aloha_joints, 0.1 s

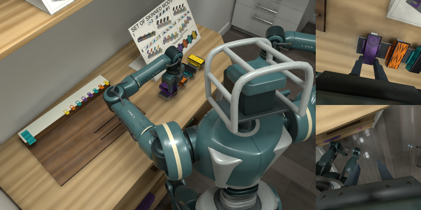R joints 147 67 -124 132 -62 92 30, 302 -262 1004, 0 0 -100, 49 -87 0, 50. L joints 82 23 -81 94 -97 96 104, 466 62 870, 0 0 -100, 57 -82 0, 31. Torso joints 307. Base. Camera -337 350 1876, 58 -15 -80, -29 -96 -3
[1.436, 0.408, -1.409, 1.633, -1.692, 1.683, 1.810, 0.28, 2.573, 1.173, -2.157, 2.302, -1.079, 1.614, 0.519, 0.45, 0.307, 0.000, 0.000, 0.000]

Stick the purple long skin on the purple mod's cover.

[1.429, 0.408, -1.414, 1.628, -1.700, 1.674, 1.806, 0.25, 2.572, 1.173, -2.157, 2.302, -1.079, 1.614, 0.518, 0.45, 0.307, 0.000, 0.000, 0.000]
